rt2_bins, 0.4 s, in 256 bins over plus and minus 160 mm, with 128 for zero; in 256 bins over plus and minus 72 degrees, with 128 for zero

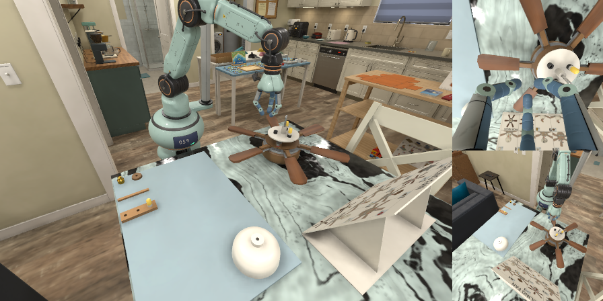R 476 220 241, 1 1 -100, 44 90 1, 26, tips 0 -21 147, 18 10 147, -18 10 147. Base. Camera 1042 -300 574, -71 41 -57, 50 86 0

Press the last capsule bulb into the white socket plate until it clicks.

0 133 43 111 128 128 108 210 128 128 128 128 128 128 128 128 128 128 128 128
